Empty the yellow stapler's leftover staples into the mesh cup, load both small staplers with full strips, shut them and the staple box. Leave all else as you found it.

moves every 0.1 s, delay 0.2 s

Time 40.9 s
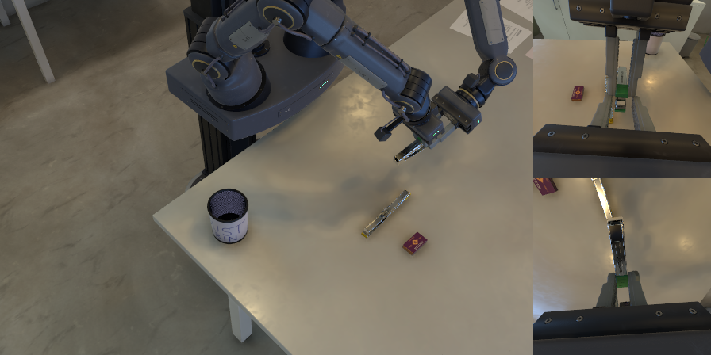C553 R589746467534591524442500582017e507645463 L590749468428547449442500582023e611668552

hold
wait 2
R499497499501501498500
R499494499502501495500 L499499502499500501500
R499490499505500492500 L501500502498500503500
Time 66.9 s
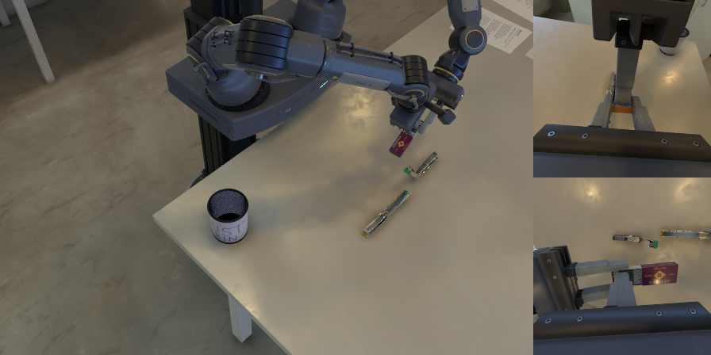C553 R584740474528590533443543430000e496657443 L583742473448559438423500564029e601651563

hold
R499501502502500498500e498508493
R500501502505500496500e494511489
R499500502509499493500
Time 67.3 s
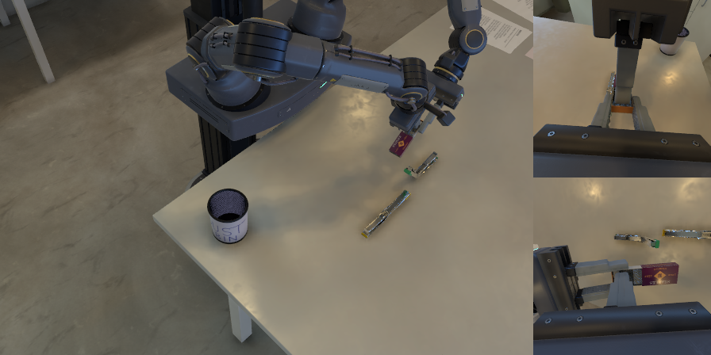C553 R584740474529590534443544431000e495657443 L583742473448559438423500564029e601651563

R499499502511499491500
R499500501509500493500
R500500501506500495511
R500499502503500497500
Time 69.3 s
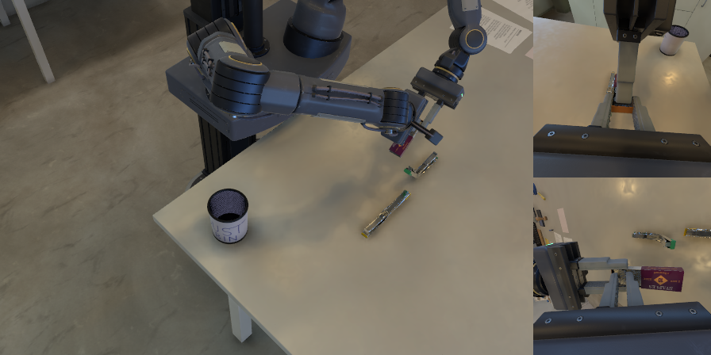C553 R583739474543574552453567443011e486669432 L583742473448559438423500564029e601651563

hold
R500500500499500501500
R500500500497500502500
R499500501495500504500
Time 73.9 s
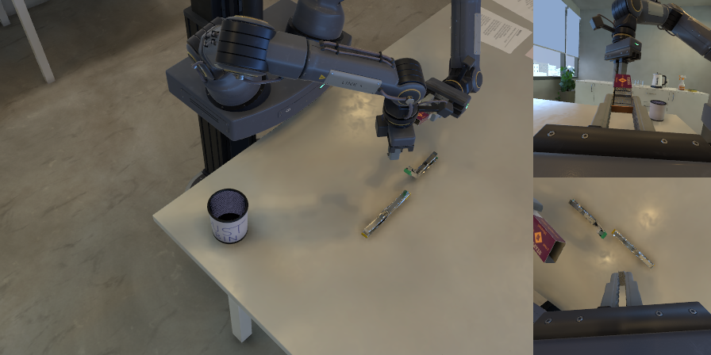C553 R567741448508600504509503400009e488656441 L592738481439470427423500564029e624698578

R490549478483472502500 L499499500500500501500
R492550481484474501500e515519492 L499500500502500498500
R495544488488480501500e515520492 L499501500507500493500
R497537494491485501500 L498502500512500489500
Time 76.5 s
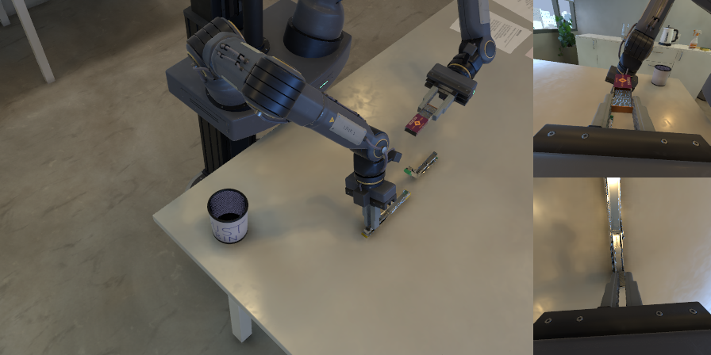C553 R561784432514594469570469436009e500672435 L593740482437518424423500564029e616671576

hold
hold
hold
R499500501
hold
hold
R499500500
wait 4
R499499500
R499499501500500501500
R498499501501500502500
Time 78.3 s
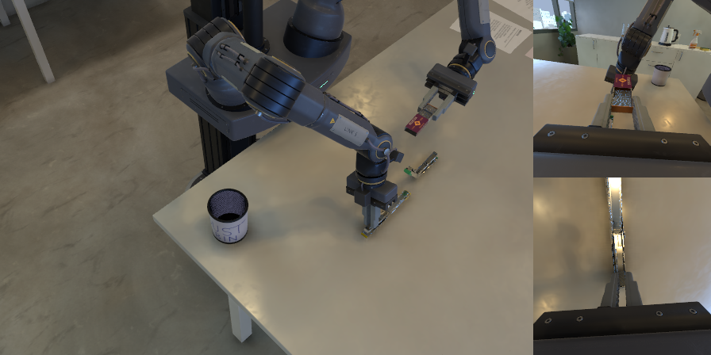C553 R560783433509596473571475434009e500672434 L593740482437518424423500564029e616671576

R500500501509501509500
R499500501508501508500
R499500500505501505500
hold
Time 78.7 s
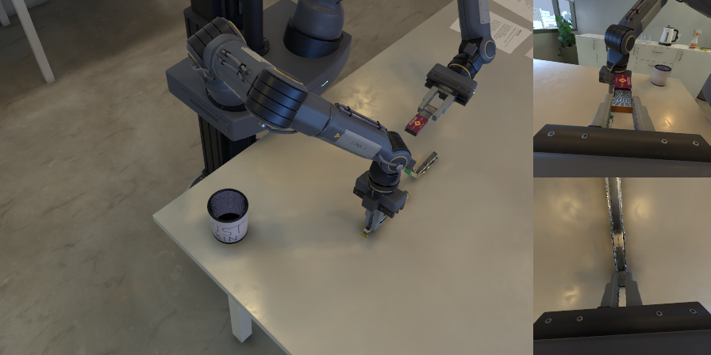C553 R561784433494599488571495430009e502677433 L593740482437518424423500564029e616671576

hold
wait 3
R500499500
hold
hold
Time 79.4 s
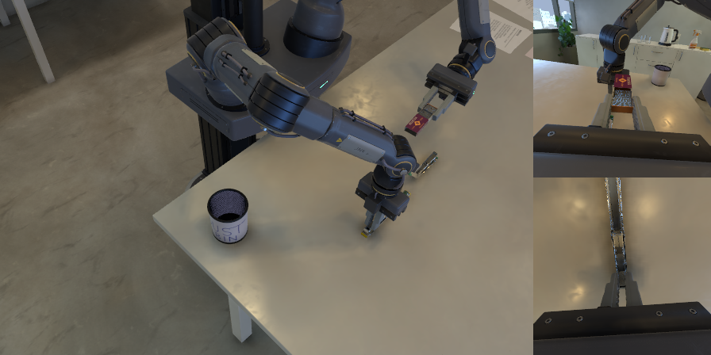C553 R561784433491599491571500430009e502680432 L593740482437518424423500564029e616671576

R499500500
hold
R499499500500500500510
R499499500500500500505
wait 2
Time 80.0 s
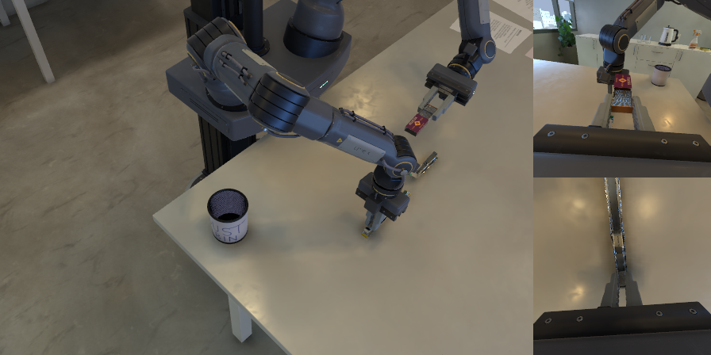C553 R561784432491599491571500430009e502680432 L593740482437518424423500564029e616671576

hold
R499495501
R499490501
R499487500
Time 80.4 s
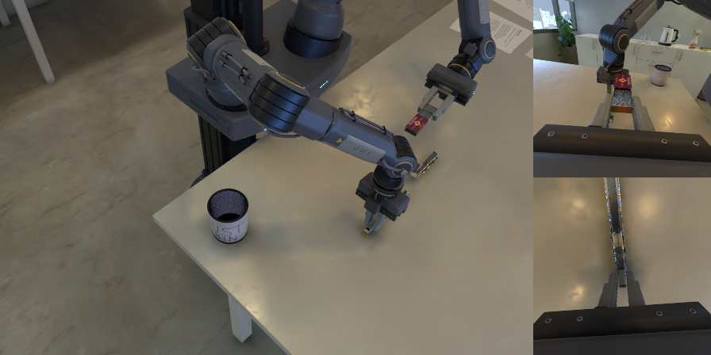C553 R561784432491599491571500430014e502680432 L593740482437518424423500564029e616671576

R499488500
hold
R500498501
hold
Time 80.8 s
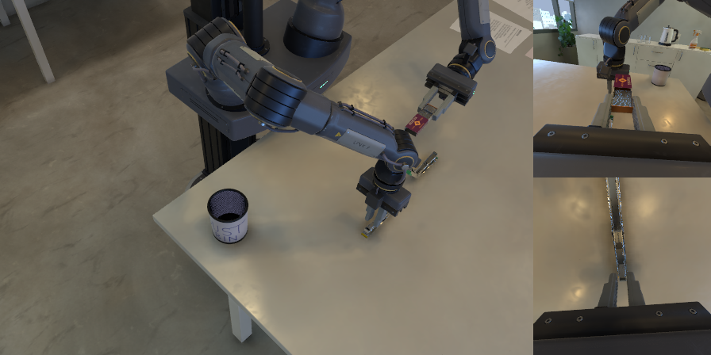C553 R561779432491599490571500430014e501677433 L593740482437518424423500564029e616671576

R499499500
R499498500500500500486 L498499500
R499489501500502500500 L493499495
R500477502499504500500 L487499488
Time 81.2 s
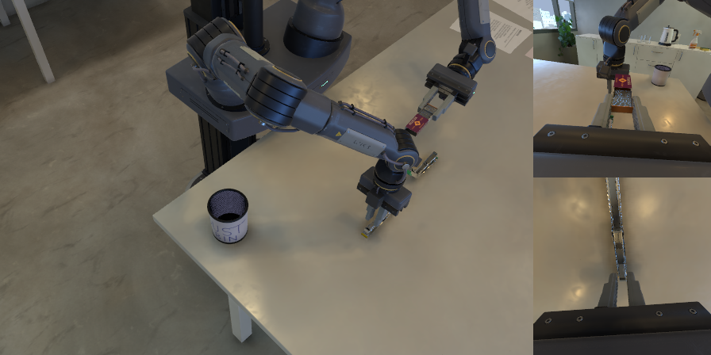C553 R561779432491599491571500430014e501677433 L593740482437518424423500564029e616671576

R501459503499506499500e491479507 L480500481
R503445506499509499500e489473510 L475499477
R504439510498512499500e492471515 L480499483
R507437514497514499500e495471518 L489499491
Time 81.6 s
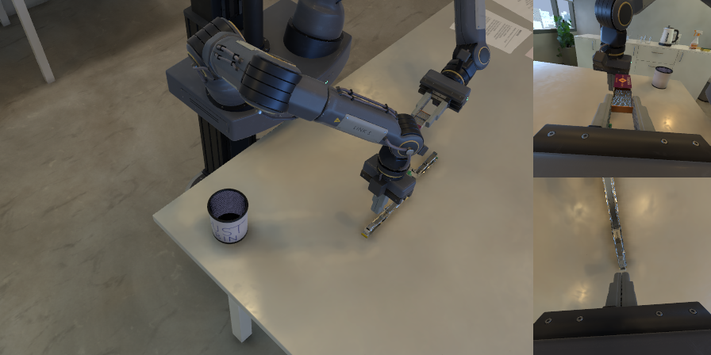C553 R561765433491599490566498424000e499670435 L587741476437518424423500564029e616672573

R510435518497516499500 L495499496
R512436520497518498500 L498499499
R514439524497520498500
R515442527496522498500
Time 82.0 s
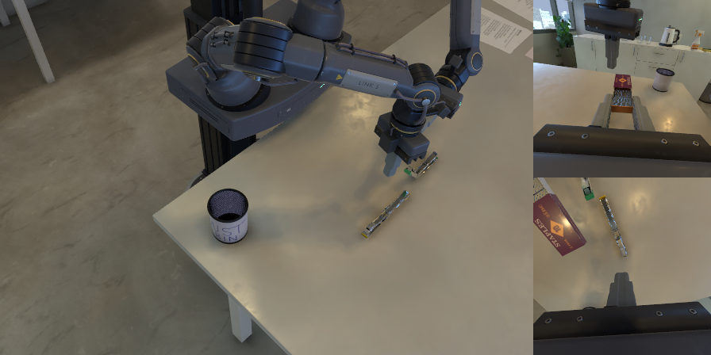C553 R565738440491599488547493412000e496657443 L582740472437518424423500564029e616673570

R518445532496525498500
R519452535495528497500e521491524
R522462540494533497500
R524476543494536496500
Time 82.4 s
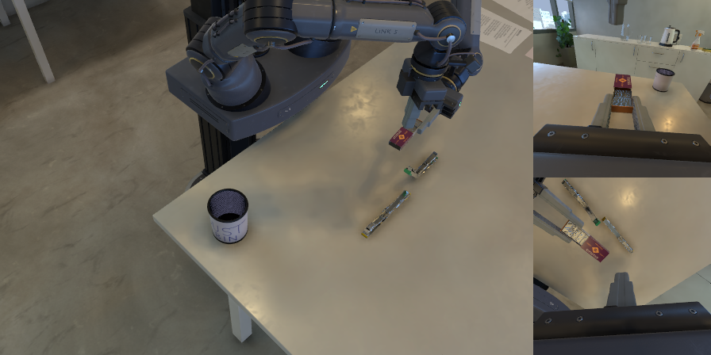C553 R573713452490598485513487402000e499648454 L582740472437518424423500564029e617673570

R522501541494536496500
R518525535494535496500
R511545522495528497500
R504554511497519498500e518514499
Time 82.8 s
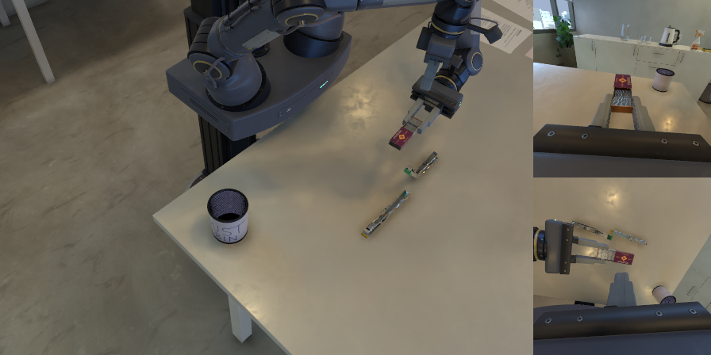C553 R582708470487598483461479410000e511646466 L582740472437518424423500564029e616673570

R499551503498511498500e512514493
R496541498499505499500
R495528497
R497514498
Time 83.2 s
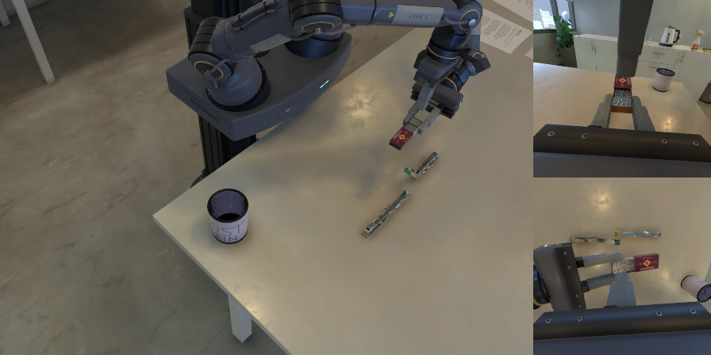C553 R584729474484597481439476425000e519652467 L583740472437518424423500564029e616673570

R498506499
hold
hold
hold
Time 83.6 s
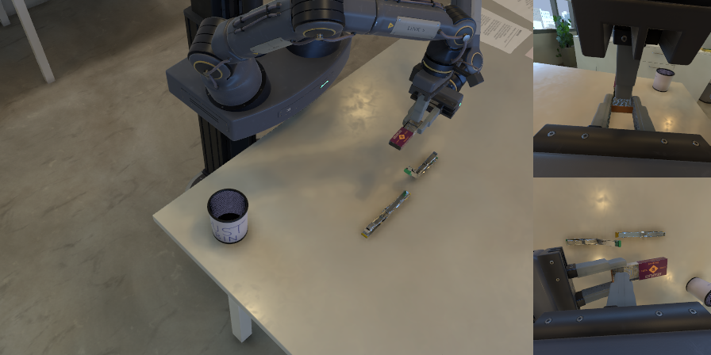C553 R584736474484597481439476425000e521654466 L583740472437518424423500564029e616673570

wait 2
R498501500500500499500
R498503501
R498504501
R499504501
R499504500
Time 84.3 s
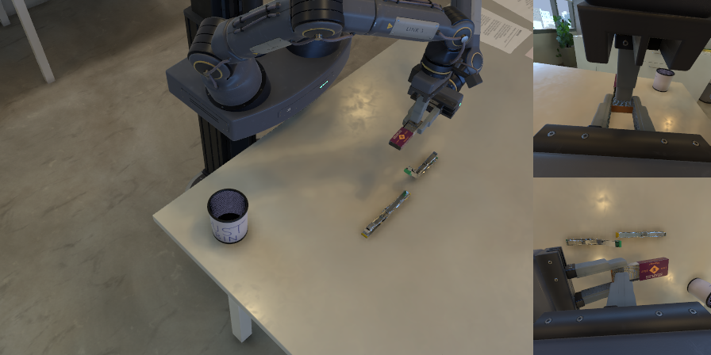C553 R584737474485597482438476425000e520654466 L583740472437518424423500564029e616673570

R499504500
R499499500
hold
hold
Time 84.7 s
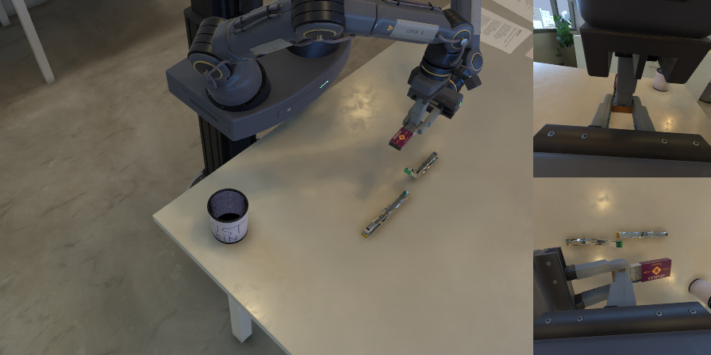C553 R584738474485597482438476425000e521654466 L583741472437518424423500564029e616673570

hold
hold
hold
R498501500
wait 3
R499501500501500499500 L499499500501500499500
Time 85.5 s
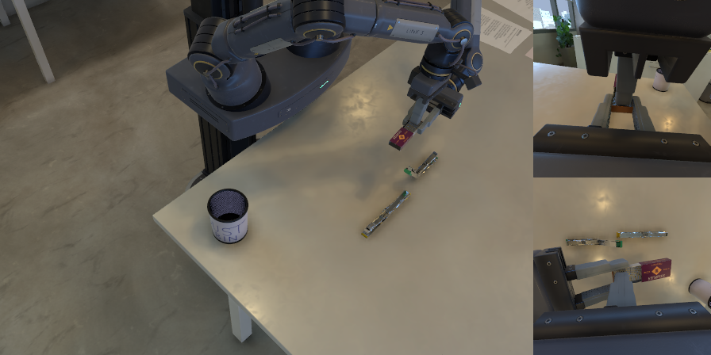C553 R584738474485597482438476425000e521654466 L582741472437518424423500564029e616673570

R499502499502500498500 L499499500502500498500
R498502499505500496500 L499499501505500496500
R498502500509500493500 L499500501508500493500
R498503500512500490500 L499501501511500490500
R499503500513500489500 L500501502513500489500
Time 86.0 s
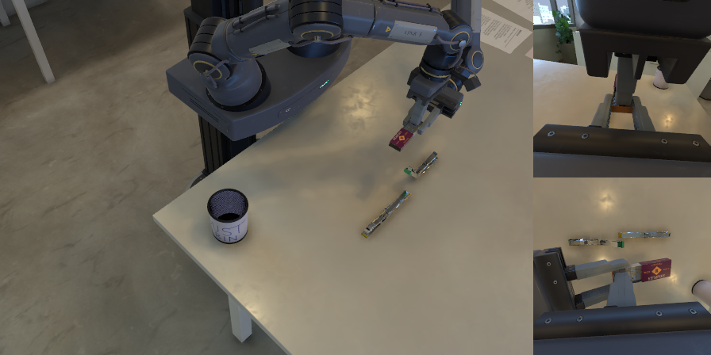C553 R584738474488598485438481424000e519654464 L583741472438523425423500564029e615670569

R499502500514500489500 L500500502514500489500
R499502501514500489500 L500500502513500489500
R499502501510501491500 L500500502509500491500
R499502501507501493500 L500499502506500494500
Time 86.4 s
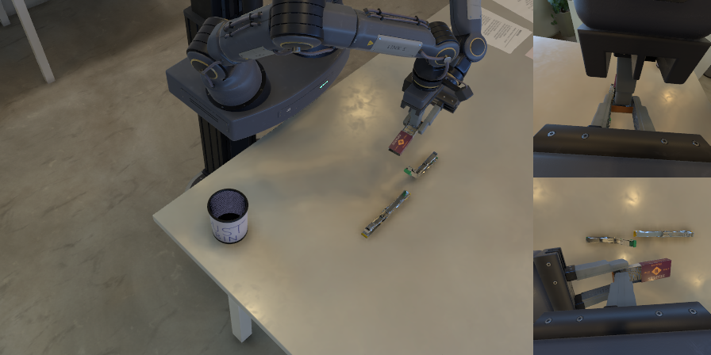C553 R584739474504600505437506423000e510653455 L583742472443546432423499564029e607657565

R500502501506500494500
R500502501507500495500
R499502501509500493500 L499498500500500500500
R499502501511500491500 L499498500
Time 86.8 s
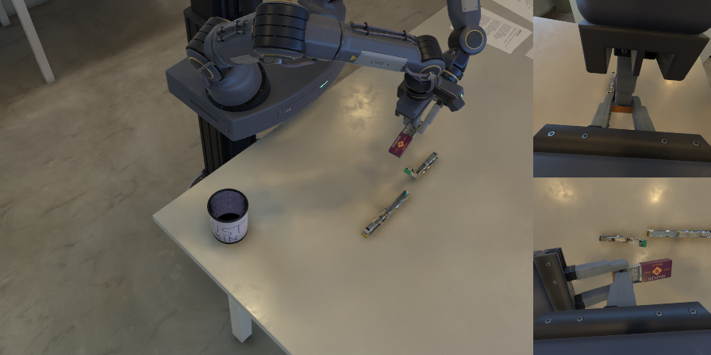C553 R584739474515597518438523425000e503654450 L583743473448558437423500564029e601651562

R499502501509500492500
R500502501506500495500e491511487
R500501501503500497500
R499501501
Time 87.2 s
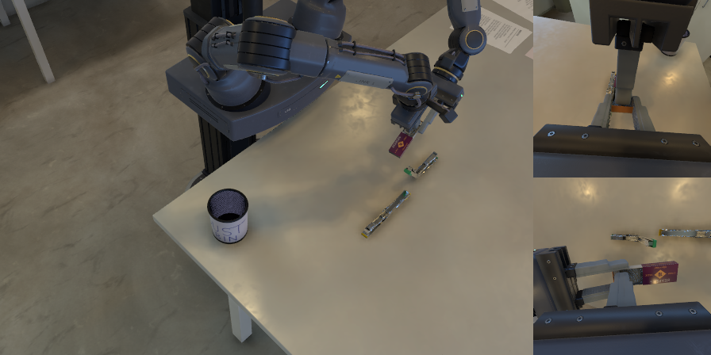C553 R584740474526591531442541430000e497657443 L583743473448559438423500564029e601651562

hold
hold
R499501501502500499500
R499501501505500496500
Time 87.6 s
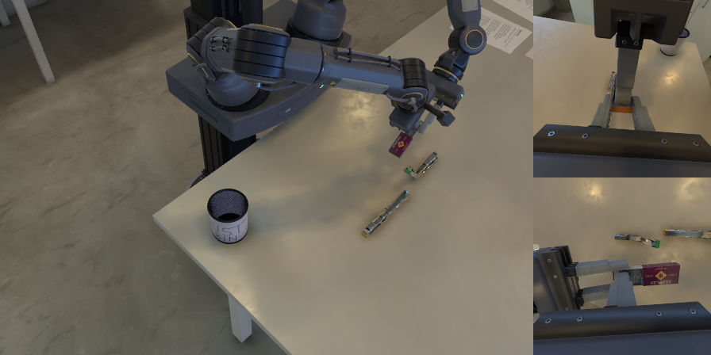C553 R584740474529590534443544431000e495659441 L583743473448559437423500564029e601651562

R499501501508500493500
R499500501510500492500
R499500501509500492500
R499500501507500494511
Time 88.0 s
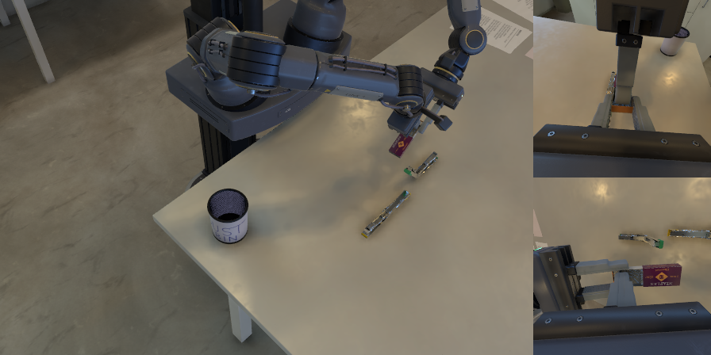C553 R584740474534585540446552434000e492662438 L583742473448558437423500564029e601651562

hold
hold
hold
hold
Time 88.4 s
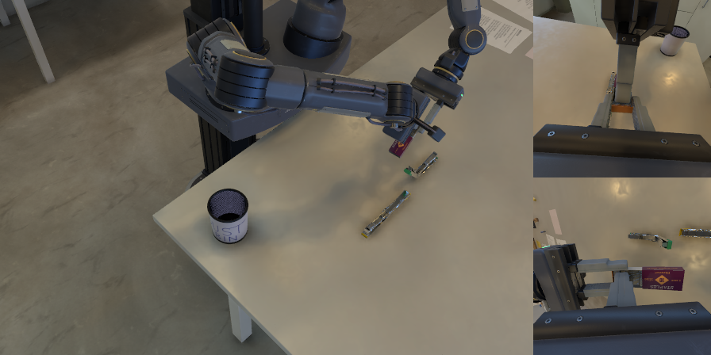C553 R584740474540578548450563440000e488667433 L583742473448558437423500564029e601651562

R500499501501500499500
R499499501502500498500
R499499500504500497500
R498499500504500496500
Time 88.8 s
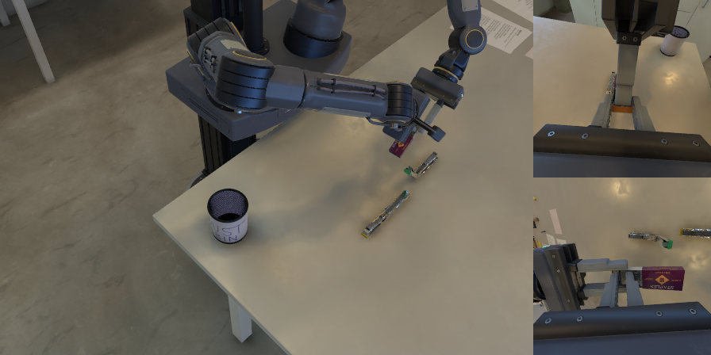C553 R584740474540577549451563440011e487668433 L583742473448558437423500564029e601651562

R498500499
R498500499
R498500499499500501500
hold
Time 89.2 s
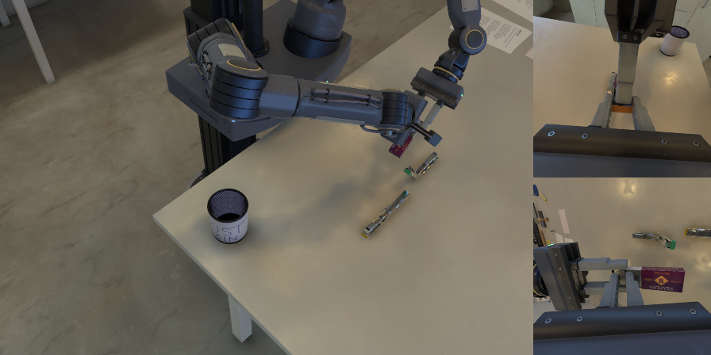C553 R583740474544573552453568443011e485670431 L583742473448558437423500564029e601651562

hold
hold
hold
hold
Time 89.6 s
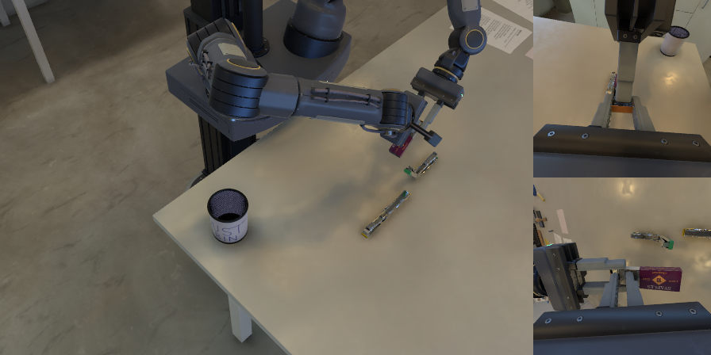C553 R583740473543574552453567443011e485670431 L583742473448558437423500564029e601651562

R499500501498500501500
R499500501496500503500
R499500501493500506500
R500500501491500508500
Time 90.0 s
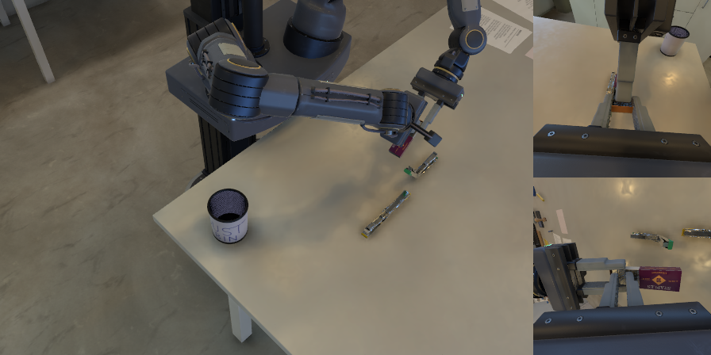C553 R583740473543575551452566442011e485669431 L583742473448558437423500564029e601651562

R500500501490500509500
R499501500490500508500
R499500500492500506500
R499500500495500504500
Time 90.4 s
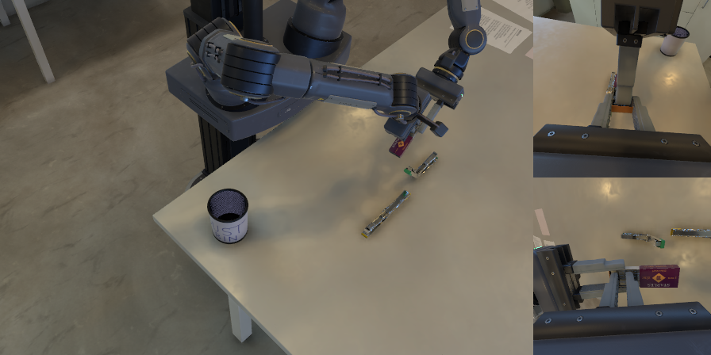C553 R583740473534585541446553435011e491662437 L583742473448558437423500564029e601651562

hold
hold
hold
R499499501500500500497
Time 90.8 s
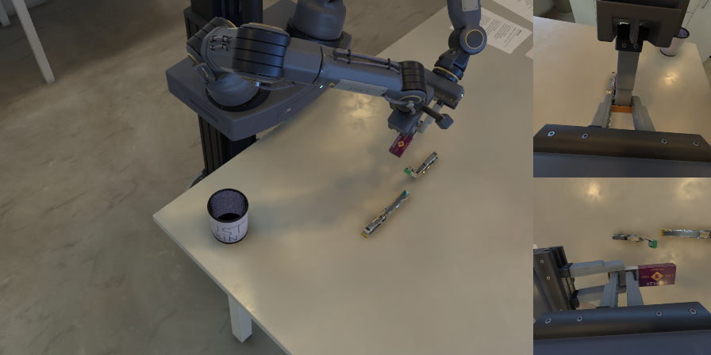C553 R583741473528590534443544431011e495659441 L583742473448558437423500564029e601651562

hold
hold
hold
hold
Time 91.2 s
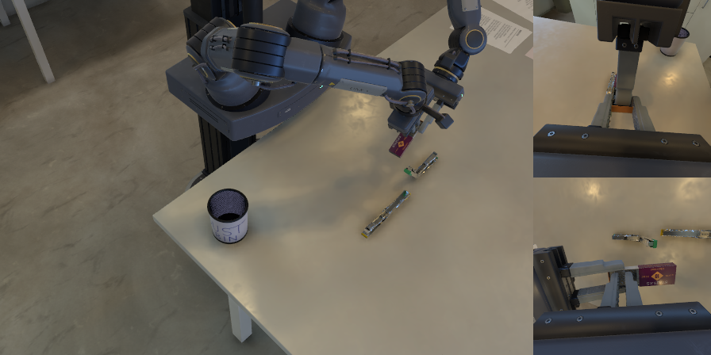C553 R583741473528590534443544431009e495659441 L583742473448558437423500564029e601651562

hold
R499499501500500500496
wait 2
R499498500500500500508
R498496499
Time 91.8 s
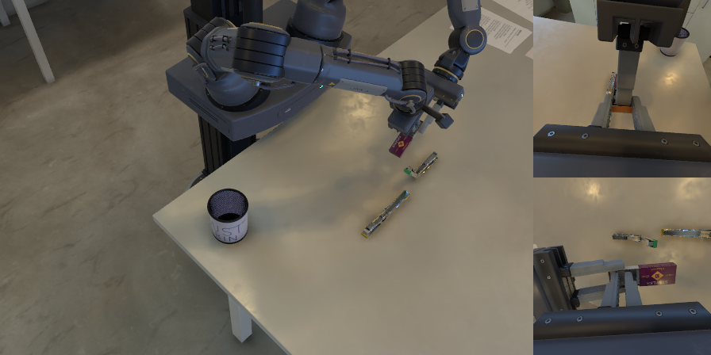C553 R583741473528590534443544431008e495659441 L583742473448558437423500564029e601651562

R496490497
R494483495e490497499 L500499501
R492474491500501500500 L505498501498500501500
R491469489500504500500 L512496502496500503500
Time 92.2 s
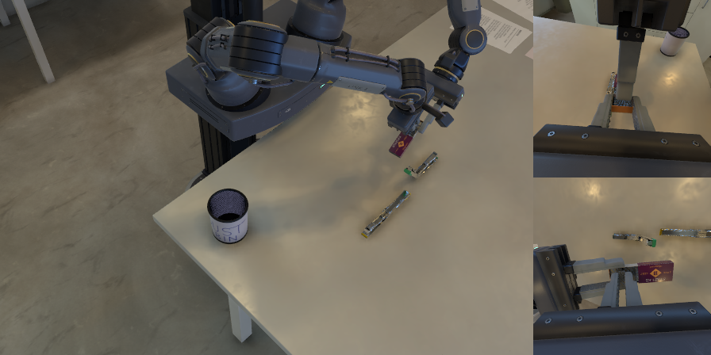C553 R582738472528590534443544431008e494658442 L583742473448558437423500564029e601651562

R495472491501513501500 L525492503492500507500
R501482496502522502500 L539488504488500510500
R510500503503529503500 L547486504486500512500
R517515508503534504500 L551485504485500513500
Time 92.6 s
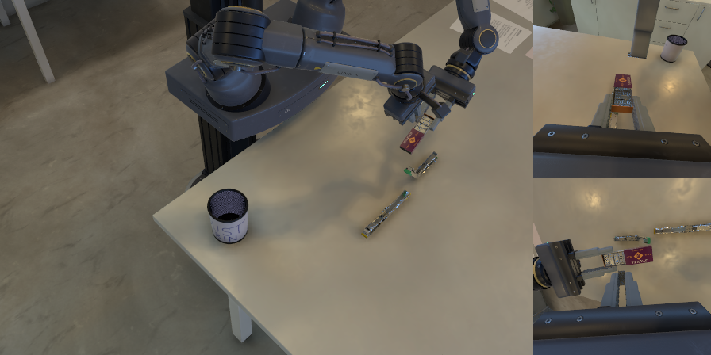C553 R580726468532590531433544440008e487652444 L592740474444549433423500564029e604654565

R522528513503536504500 L552485505486500512500
R525536517503537503500e540495525 L553485507488500510500
R526542518503537503500e549498532 L554485507493500506500
R525545518502536503500e554502540 L551486506497500502500
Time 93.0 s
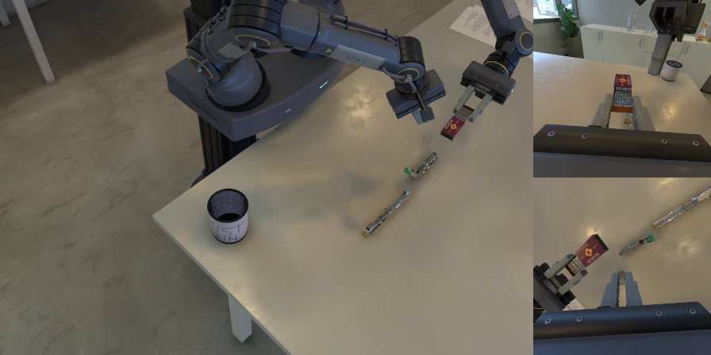C553 R588734472538591517410541483008e493647452 L614734476438524425423500564029e614668569

R523546517502535503500 L543489505499499501500
R521546516502533503500 L532492503
R519548515502531503500 L518495501
R516550513502530502500 L506497500
